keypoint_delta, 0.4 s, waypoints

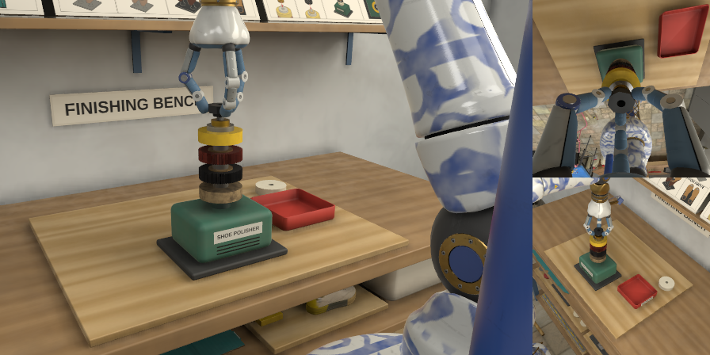R -70 128 781, 0 100 0, 100 0 -8, 34, tips 0 -25 146, 21 13 146, -23 12 146. Base. Camera 393, 1 30 95, 100 -2 0

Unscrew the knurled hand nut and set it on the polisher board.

R500499500527500467474501531t500516493i483487491m519491490 B500500500
